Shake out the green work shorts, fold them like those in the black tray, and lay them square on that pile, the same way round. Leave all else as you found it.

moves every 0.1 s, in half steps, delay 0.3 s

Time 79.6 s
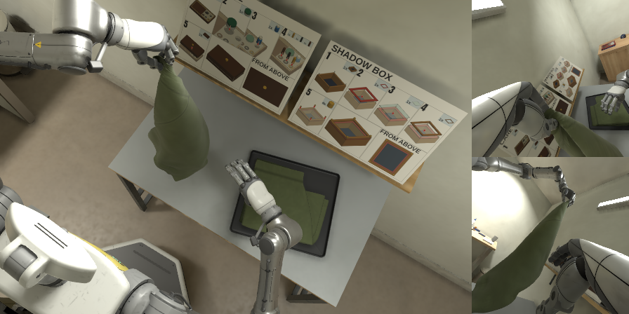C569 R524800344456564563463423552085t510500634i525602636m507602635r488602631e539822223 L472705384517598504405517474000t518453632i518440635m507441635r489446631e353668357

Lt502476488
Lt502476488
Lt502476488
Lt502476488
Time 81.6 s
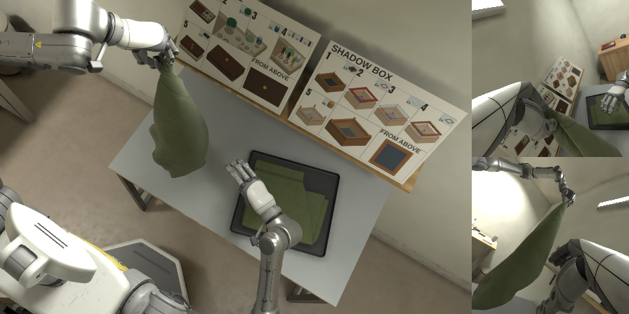C569 R524800344456564563463423552085t510500634i525602636m507602635r488602631e539822223 L472705384517598504405517474000t518453632i518440635m507441635r489446631e353668357

Lt502476488
Lt502476488
Lt502476488
Lt502476488
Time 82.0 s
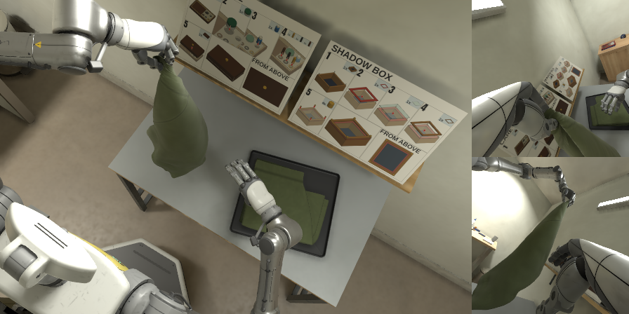C569 R524800344456564563463423552085t510500634i525602636m507602635r488602631e539822223 L472705384517598504405517474000t518453632i518440635m507441635r489446631e353668357

Lt502476488
Lt502476488
Lt502476488
Lt502476488
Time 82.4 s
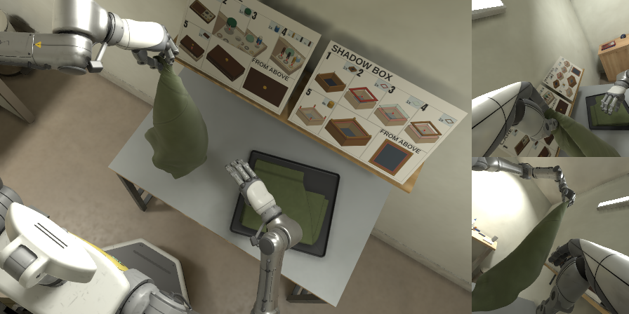C569 R524800344456564563463423552085t510500634i525602636m507602635r488602631e539822223 L472705384517598504405517474000t518453632i518440635m507441635r489446631e353668357

Lt502476488
Lt502476488
Lt502476488
Lt502476488
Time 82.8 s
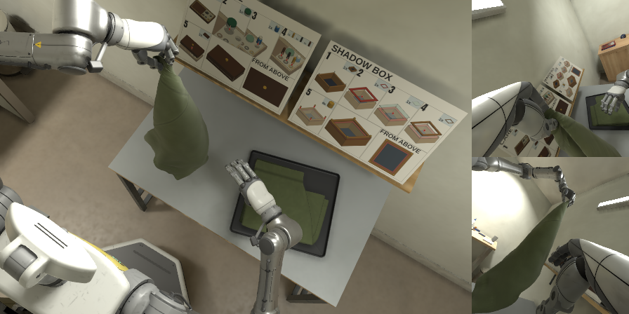C569 R524800344456564563463423552085t510500634i525602636m507602635r488602631e539822223 L472705384517598504405517474000t518453632i518440635m507441635r489446631e353668357

Lt502476488
Lt502476488
Lt502476488
Lt502476488
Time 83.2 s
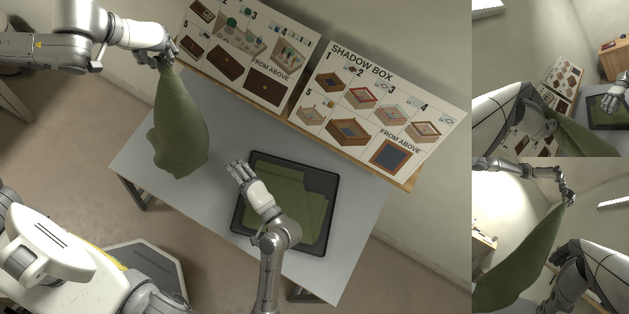C569 R524800344456564563463423552085t510500634i525602636m507602635r488602631e539822223 L472705384517598504405517474000t518453632i518440635m507441635r489446631e353668357

Lt502476488
Lt502476488
Lt502476488
Lt502476488
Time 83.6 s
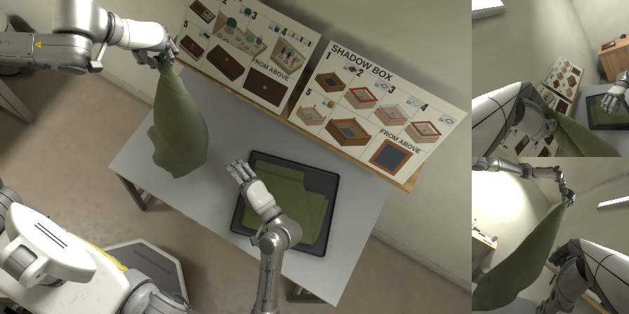C569 R524800344456564563463423552085t510500634i525602636m507602635r488602631e539822223 L472705384517598504405517474000t518453632i518440635m507441635r489446631e353668357

Lt502476488
Lt502476488
Lt502476488
Lt502476488
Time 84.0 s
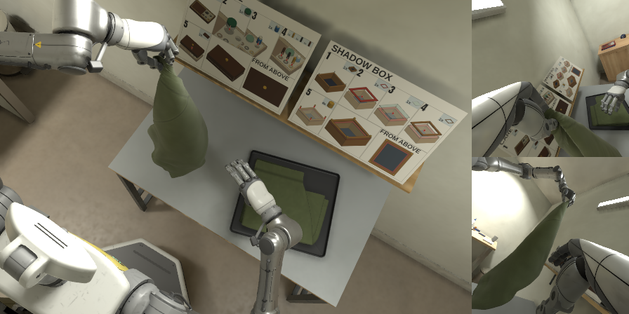C569 R524800344456564563463423552085t510500634i525602636m507602635r488602631e539822223 L472705384517598504405517474000t518453632i518440635m507441635r489446631e353668357

Lt502476488
Lt502476488
Lt502476488
Lt502476488
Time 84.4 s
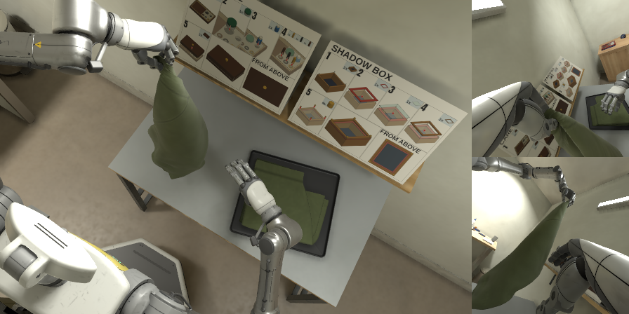C569 R524800344456564563463423552085t510500634i525602636m507602635r488602631e539822223 L472705384517598504405517474000t518453632i518440635m507441635r489446631e353668357

Lt502476488
Lt502476488
Lt502476488
Lt502476488
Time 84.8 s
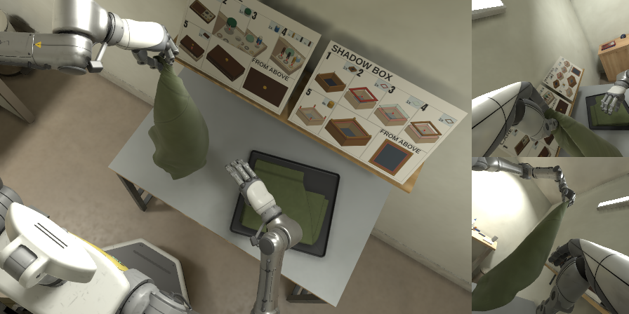C569 R524800344456564563463423552085t510500634i525602636m507602635r488602631e539822223 L472705384517598504405517474000t518453632i518440635m507441635r489446631e353668357

Lt502476488
Lt502476488
Lt502476488
Lt502476488
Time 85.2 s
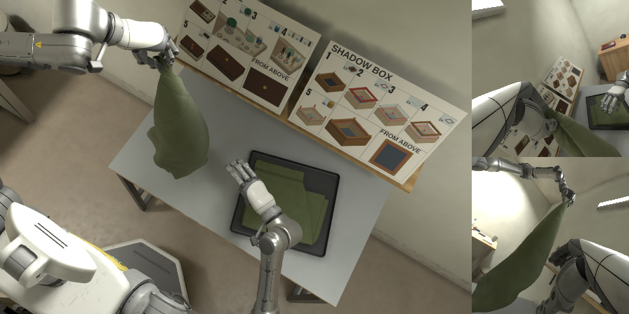C569 R524800344456564563463423552085t510500634i525602636m507602635r488602631e539822223 L472705384517598504405517474000t518453632i518440635m507441635r489446631e353668357

Lt502476488
Lt502476488
Lt502476488
Lt502476488
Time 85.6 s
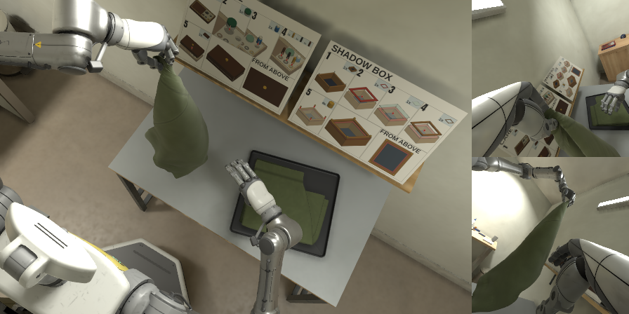C569 R524800344456564563463423552085t510500634i525602636m507602635r488602631e539822223 L472705384517598504405517474000t518453632i518440635m507441635r489446631e353668357

Lt502476488
L496496498502502499500t502476488
L494496499503508498500t502476488
L493496497503514498500t502476488
L493496497503516498500t502476488
L492496499503518498500t502476488
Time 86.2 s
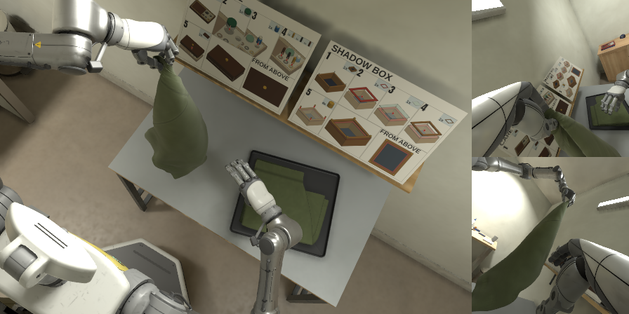C569 R524800344456564563463423552085t510500634i525602636m507602635r488602631e539822223 L472705384517598505405518476000t518453632i518440635m507441635r489446631e353668357

L493498497503520498500t502476488
L492498496503520498500t502476488
L492496496503520498500t502476488e500512517
L492496496505520497500t502476488e503512518
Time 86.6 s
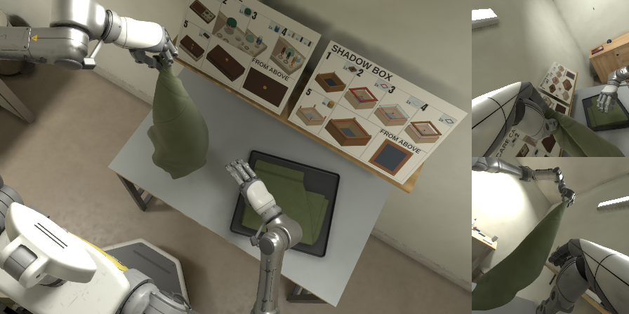C569 R524800344456564563463423552085t510500634i525602636m507602635r488602631e539822223 L472705384519598505403520488000t518453632i518440635m507441635r489446631e352671361

L494496495506522498500t502476488
L492496496506522498500t502476488
L493496497505522497500t502476488
L493496497505524497500t502476488
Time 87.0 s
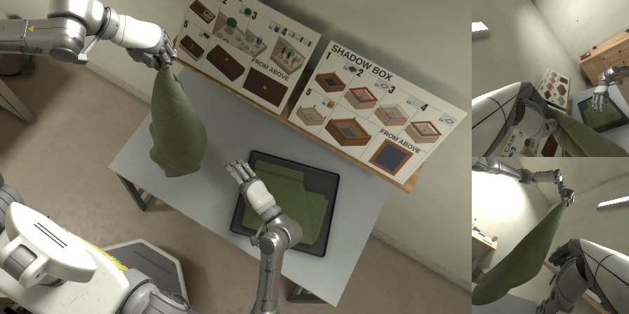C569 R524800344456564563463423552085t510500634i525602636m507602635r488602631e539822223 L471705383522597506402521504000t518453632i518440635m507441634r489446631e351674365

L492498496503524498500t502476488
L492496496505524497500t502476488
L492496496505526497500t502476488
L494496495505526497500t502476488
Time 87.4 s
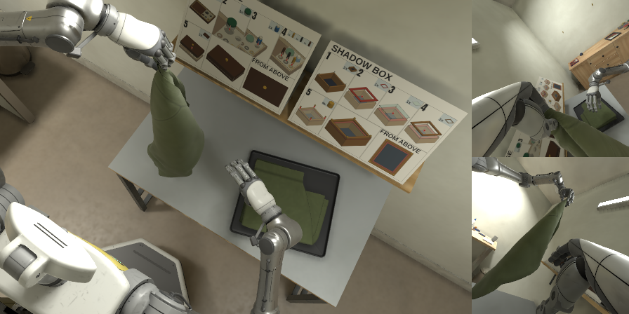C569 R524800344456564563463423553085t510500634i525602636m507602635r488602631e539822223 L470704383524597506405523522000t518453632i518440635m507441634r489446631e351679369

L494496495506526498500t502476488
L492498496506526498500t502475488e517526527
L492498496505526497500t502475488e518530529
L493498497505526497500t502476488e521532529
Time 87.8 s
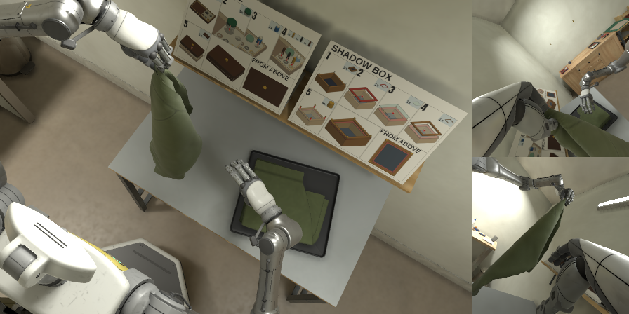C569 R523800344456564563463423552085t510500634i525602636m507602635r488602631e539822223 L470704382528596505411523540000t518454632i518440635m507441634r489446631e352683374

L492496496506526498500t502476488e525534532
L492496496506526498500t502476488e526534533
L492498496505526497500t502475488e528532529
L492498496505526497500t502475488e528526522
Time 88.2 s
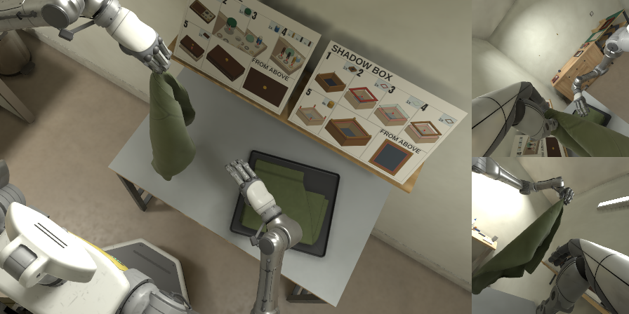C569 R524800344456564563463423553085t510500634i525602636m507602635r488602631e539822223 L469704382530595504421523557000t518454632i518440635m507441634r489446631e355689379

L492496496506526498500t502475488e531526523
L494496495506526498500t502475488e533528523
L495498496505526497500t502475488
L495498496503526498500t502475488
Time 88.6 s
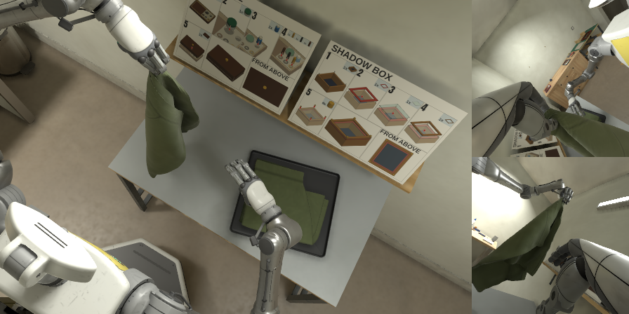C569 R523800344456564563463423553085t510500634i525602636m507602635r488602631e539822223 L468704382533594502435521573000t518454632i518440635m506441634r489446631e359695385

L492496496504524499500t502475488e532518514
L494496495506524498500t503475488e536522516
L492496496506524498500t503475488e534518513
L492498496506524498500t503475488e529510507
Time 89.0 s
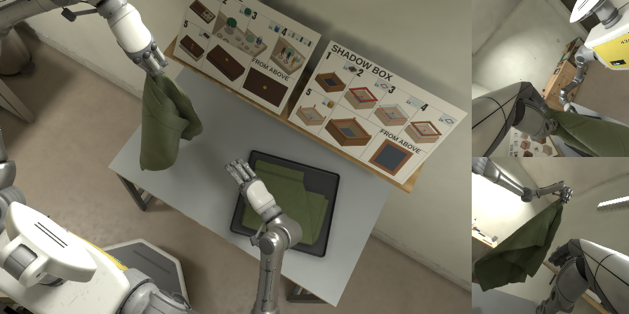C569 R524800344456564563463423553085t510500634i525602636m507602635r488602631e539822223 L467704381535594499450520584000t518454632i518440635m507441634r489446631e364700389

L493496497506522498500t503475488
L495496496506522498500t503475488
L494496495503522498500t503475487
L492498496503520498500t503475487
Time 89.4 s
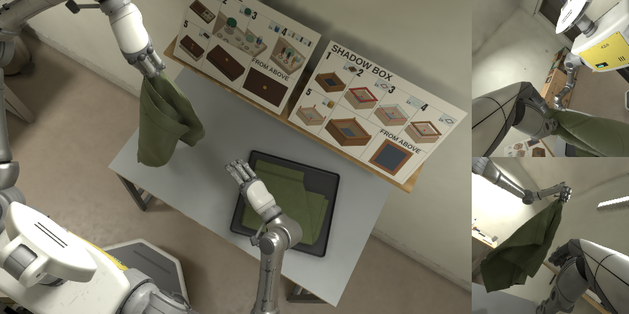C569 R524800344456564563463423553085t510500634i525602636m507602635r488602631e539822223 L466704380536593497466516593000t518454632i518440635m507441634r489446631e370703391

L493498497506520498500t503475487
L493498497506520498500t503475488
L495496496504518499500t503475488
L495496496503518498500t503475488
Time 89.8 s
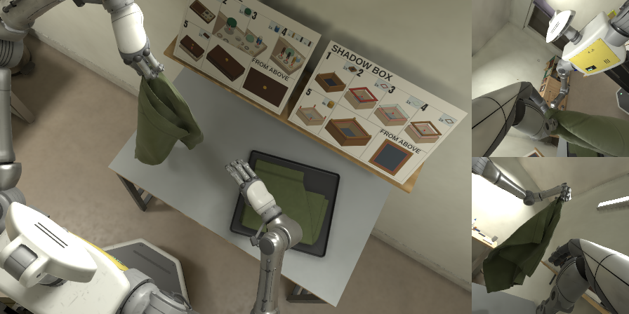C569 R524800344456564563463423552085t510500634i525602636m507602635r488602631e539822223 L466704380537593495481513597000t518454632i518440635m506441634r489446631e374704392

L495496496503516498500t503475487
L493498497503514500500t503475487
Lt503475487
Lt503475488
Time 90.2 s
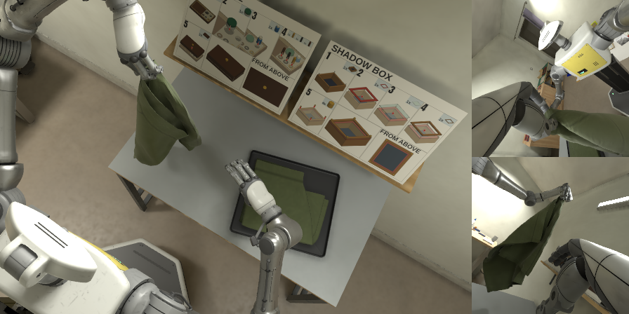C569 R524800344456564563463423552085t510500634i525602636m507602635r488602631e539822223 L466704380538592492496510599000t518454632i518440635m506441634r489446631e379705392

R496498498 Lt503475488
Lt503475487
Lt503475487
Lt503475487
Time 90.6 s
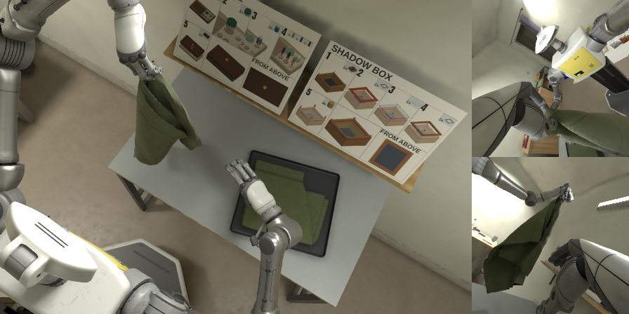C569 R524800344456564563463423552085t510500634i525602636m507602635r488602631e539822223 L465704380537592491500509600000t518454632i518440635m506441634r489446631e381705392

Lt503475488
L493498497t503475488
Lt503475488
Lt503475487
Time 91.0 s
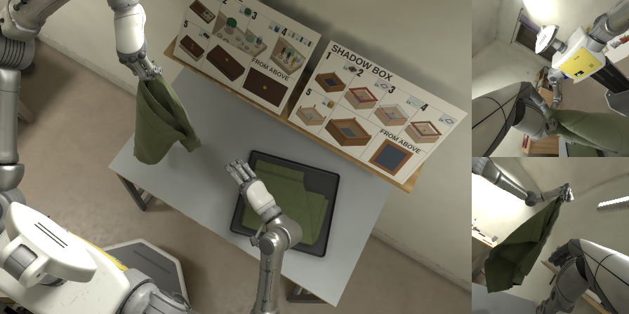C569 R523800344456564563463423552085t510500634i525602636m507602635r488602631e539822223 L465704380537592492500509600000t518454632i518440635m506441634r489446631e381705392

Lt503475487
Lt503475487
Lt503475488
Lt503475488
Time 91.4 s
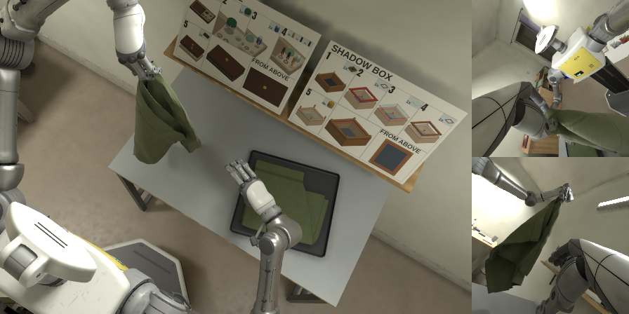C569 R523800344456564563463423552085t510500634i525602636m507602635r488602631e539822223 L465704379537592492500509600000t518454632i518440635m506441634r489446631e381705392

Lt503475488
Lt503475487
Lt503475487
Lt503475487
Lt503475488
Lt503475488
Lt503475488
Lt503475487
Lt503475487
Lt503475487
Lt503475488
Lt503475488
Lt503475488
Lt503475487
Lt503475487
Lt503475487
Lt503475488
Lt503475488
Lt503475488
Lt503475487
Lt503475487
Lt503475487
Lt503475488
Lt503475488
Lt503475488
Lt503475487
Lt503475487
Lt503475487
Lt503475488
Lt503475488
Lt503475488
Lt503475487
Lt503475487
Lt503475487
Lt503475488
Lt503475488
Lt503475488
Lt503475487
Lt503475487
Lt503475487
Lt503475488
Lt503475488
Lt503475488
Lt503475487
Lt503475487
Lt503475487
Lt503475488
Lt503475488
Lt503475488
Lt503475487
Lt503475487
Lt503475487
Lt503475488
Lt503475488
Lt503475488
Lt503475487
Lt503475487
Lt503475487
Lt503475488
Lt503475488
Lt503475488
Lt503475487
Lt503475487
Lt503475487
Lt503475488
Lt503475488
Lt503475488
Lt503475487
Lt503475487
Lt503475487
Lt503475488
Lt503475488
Lt503475488
Lt503475487
Lt503475487
Lt503475487
Lt503475488
Lt503475488
Lt503475488
Lt503475487
Lt503475487
Lt503475487
Lt503475488
Lt503475488
Lt503475488
Lt503475487
Lt503475487
Lt503475487
Lt503475488
R497498500500500503500i500499500m500499500 Lt503475488
R492498503495498511500 Lt503475488
R488498504494498519500t500498500i500501500r500499500 Lt503475487
R488498504493498522500t500501500i500499500m500499500 Lt503475487
R486498505493498525500t500503500i500498500m500499500r500498500 Lt503475487
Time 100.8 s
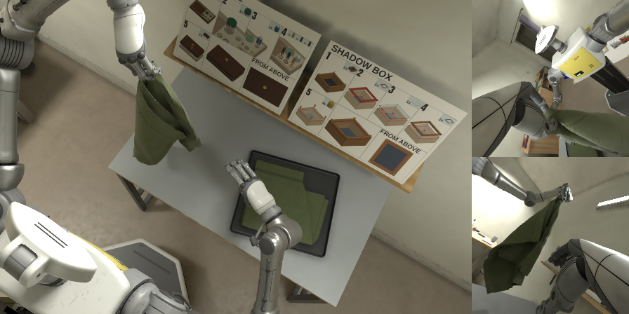C569 R523800344454563562466423553085t510500634i525601636m507601635r488602631e539822224 L465704379537592492500509600000t518454632i518440635m507441634r489446631e381705392

R485496503492498527500t500498500i500501500r500499500 Lt503475488
R483496504491498529500t500499500i500499500m500498500r500498500 Lt503475488
R485498506491498529500t500500499i500501500m499500500 Lt503475488
R485498506492498530500t500507500i500496500m500498500r500498500 Lt503475487
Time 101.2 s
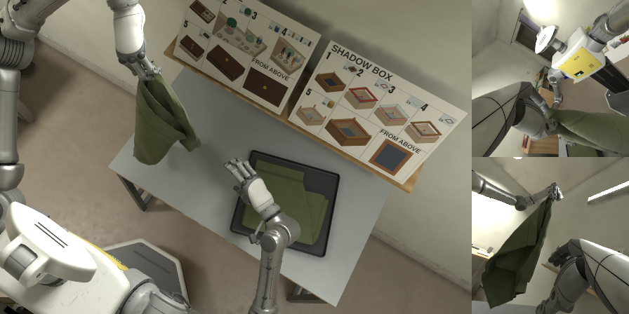C569 R520800345443558558477421557082t511502634i525600636m507601635r488601631e538824225 L465704379537592492500509600000t518454632i518440635m506441634r489446631e381705392

R483498504490498531500t500499500i500499500m500498500 Lt503475487
R481498504490496531500t500500499i500496500m500497500r500498500 Lt503475487
R482500505489496532500t500502500m500498500 Lt503475488
R480500507490498534500t500508500i500497500r500498500 Lt503475488
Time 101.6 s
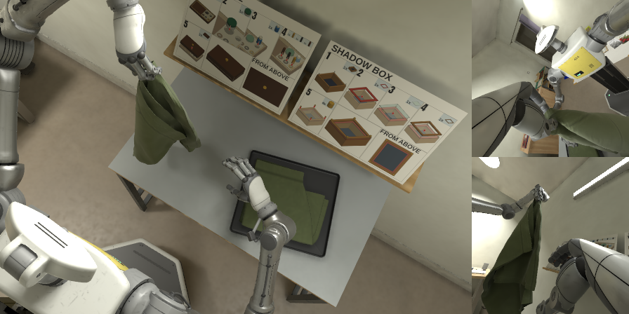C569 R517799346430548554494422562080t511503634i525599636m506599635r489599631e535826226 L465704379537592492500509600000t518454632i518440635m507441634r489446631e381705392

R480500507490498534500t500501500i500501500r500499500 Lt503475488
R479498505490498534500t500501500i500498500m500497500r500498500 Lt503475487
R479498505490498534500t500503500m500498500r500498500 Lt503475487
R479500505490498534500t500511500i500494500m500497500r500497500 Lt503475487
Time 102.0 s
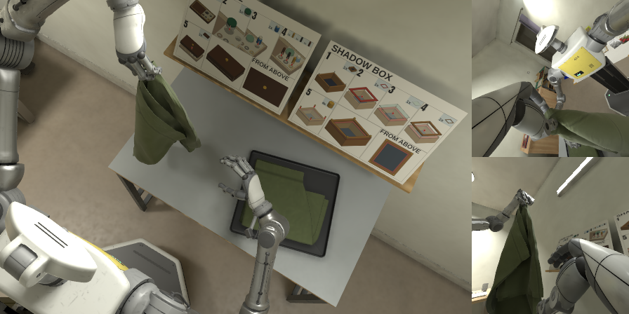C569 R513799348419533549511428568074t511506634i525596636m506597635r489597631e532829227 L465704379537592492500509600000t518454632i518440635m507441634r489446631e381705392

R479500505488496535500t500501500i500500499 Lt503475488
R479500505488496535500t500501500i500498500m500497500r500498500 Lt503475488
R480500507490498534500t500498500m500498500 Lt503475488
R479500505490498534500t500501500i500497500m500498500r500498500 Lt503475487
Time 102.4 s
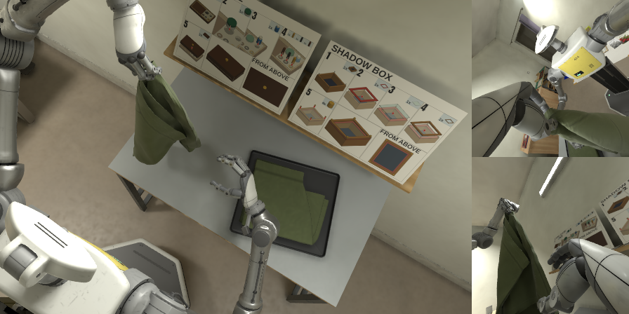C569 R509798349412515545527439574066t512512634i525593636m506594635r489594631e528832227 L465704379537592492500509600000t518454632i518440635m506441634r489446631e381705392

R476500504490498534500t500503500 Lt503475487
R476500504490498534500t500499500i501500500r500499500 Lt503475487
R479500505489496532500t500500499i500499500r500498500 Lt503475488
R481500504489496532500t500505500i500496500m500498500r500498500 Lt503475488
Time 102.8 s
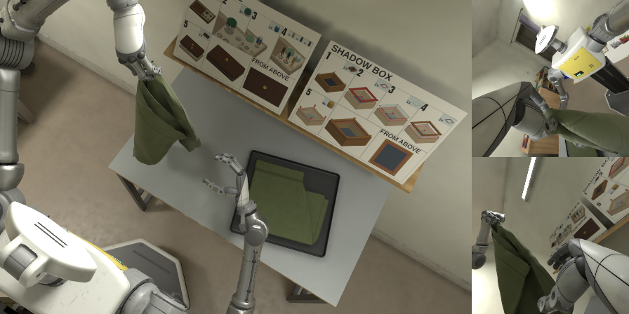C569 R505798350410495542540454579065t512510634i525591635m506592635r489593631e523835227 L465704380537592491500509600000t518454632i518440635m506441634r489446631e381705392

R481498504490498531500t500501500i500498500 Lt503475488
R478500503492498530500t500504500i500498500r500498500 Lt503475487
R480500502491498529500t500499500i500501500m500499500r500499500e498500497 Lt503475487
R481500504490498527500t500501500i500499500m500498500r500498500 Lt503475487
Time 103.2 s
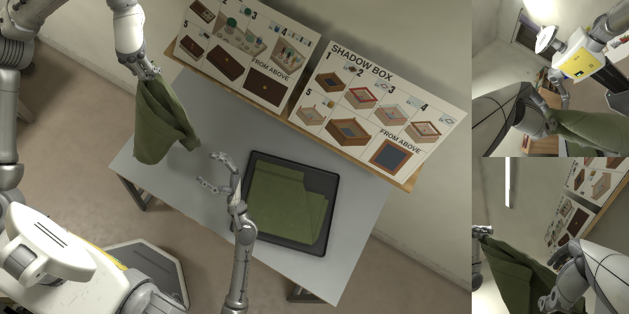C569 R501797352412476541547472583061t512513634i525589635m506591635r489591631e520837226 L465704380537592491500509600000t518454632i518440635m507441634r489446631e381705392

R482498503491498526500t500503500i500497500 Lt503475488
R484498502493498525500t500499500i500499500m500499500r500499500 Lt503475488
R484500502493498522500t500501500i500499500m500499500r500499500 Lt503475488
R484500502494498519500m500499500 Lt503475487
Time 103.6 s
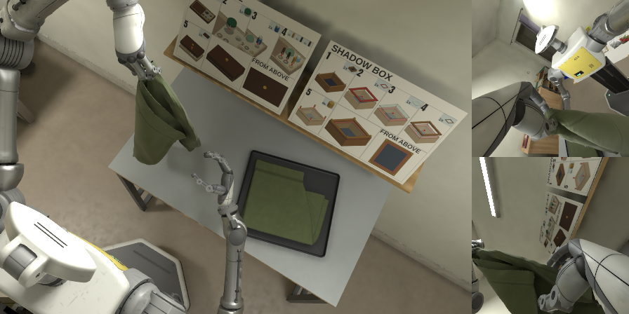C569 R497797353418460542550488586059t513514634i525588635m506589636r489589631e518837224 L465704379537592491500509600000t518454632i518440635m507441634r489446631e381705392

Lt503475487
Lt503475487
Lt503475488
Lt503475488
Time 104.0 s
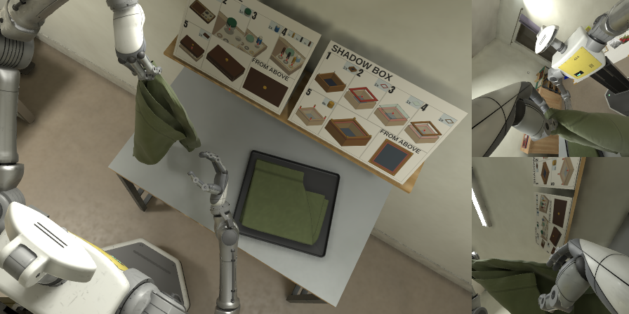C569 R494797354425450543550500587056t513515634i525587635m506588636r489588631e517838224 L465704380537592491500509600000t518454632i518440635m507441634r489446631e381705392

R496498501 Lt503475488
R486496505 Lt503475487
R475496510 Lt503475487
R470496513 Lt503475487
R470496516 Lt503475488
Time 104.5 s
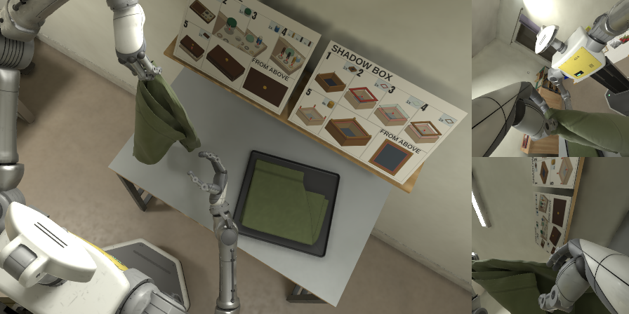C569 R494797354425450543550500587056t513515634i525587635m506587636r489588631e517837224 L465704380537592491500509600000t518454632i518440635m507441634r489446631e381705392

R470494516 Lt503475488
R468492517 Lt503475488
R469490519 Lt503475487
R471490518 Lt503475487
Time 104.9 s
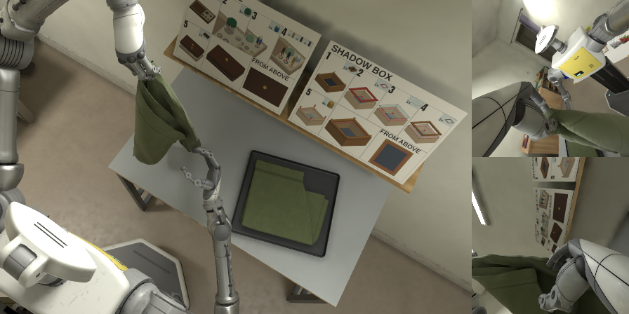C569 R487796358425450543550500587056t513515634i525587635m506587636r489588631e520837229 L465704380537592492500509600000t518454632i518440635m507441634r489446631e381705392

R472488520 Lt503475487
R472482520 Lt503475488
R473476521 Lt503475488
R477472519 Lt503475488
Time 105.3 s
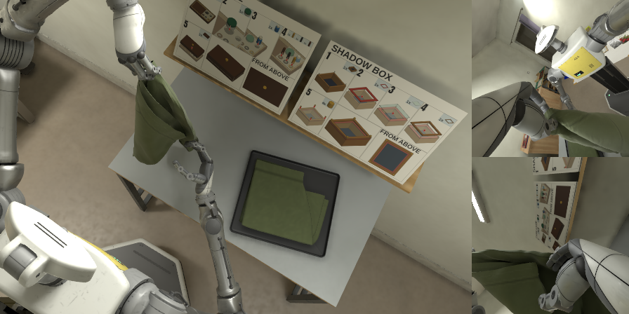C569 R482794362425450543550500587056t513515634i525587635m506587636r489588631e524836233 L465704380537592492500509600000t518454632i518440635m506441634r489446631e381705392

R484470511 Lt503475487
R489468505 Lt503475487
R494466502 Lt503475487
R496466501 Lt503475488
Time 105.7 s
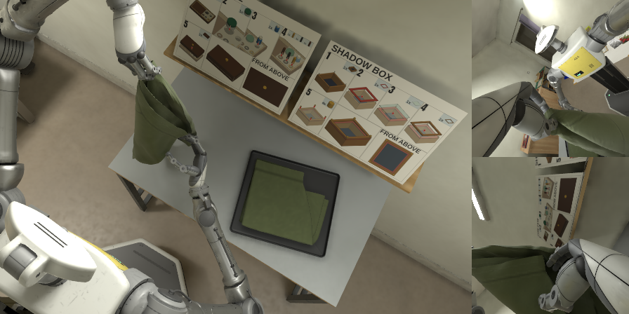C569 R477789367425450543550500587056t513515634i525587635m506587636r489588631e533830243 L465704380537592492500509600000t518454632i518440635m506441634r489446631e381705392

R498468501 Lt503475488
R500474500500500500500 Lt503475488
R499484498 Lt503475487
Lt503475487
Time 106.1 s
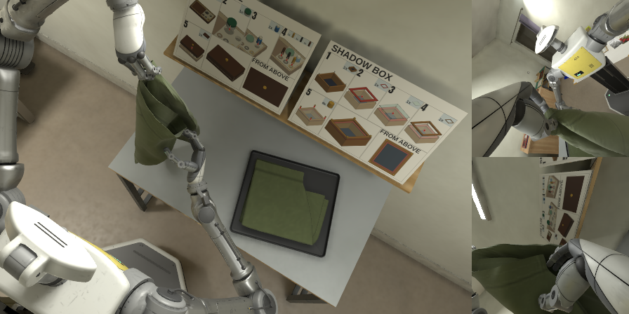C569 R476783368425450543550500587056t513515634i525587635m506587636r489588631e541823249 L465704379537592492500509600000t518454632i518440635m506441634r489446631e381705392

Lt503475487
Lt503475488
Lt503475488
Lt503475488
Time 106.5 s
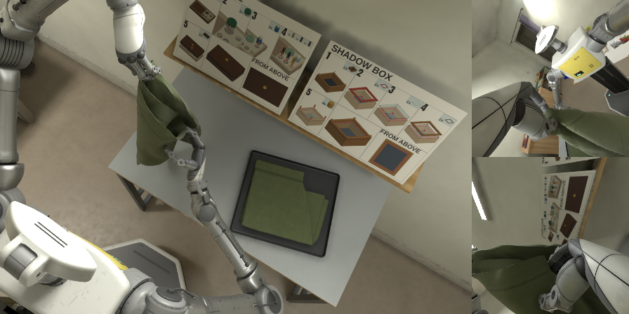C569 R476780368425450544550500587056t513515634i525587635m506587636r489588631e545820251 L465704380537592491500509600000t518454632i518440635m506441634r489446631e381705392

Lt503475487
Lt503475487
Lt503475487
Lt503475488
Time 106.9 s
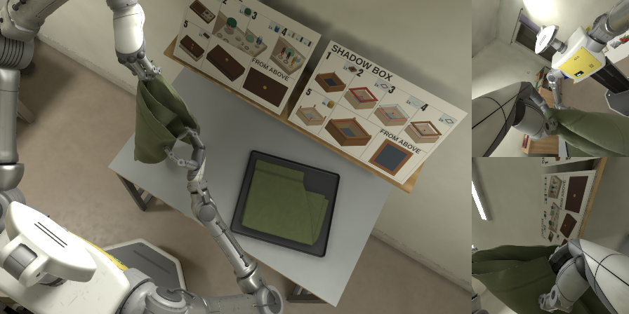C569 R476780368425450544550500587056t513515634i525587635m506587636r489588631e545820251 L465704380537592491500509600000t518454632i518440635m506441634r489446631e381705392

Lt503475488
Lt503475488
Lt503475487
Lt503475487
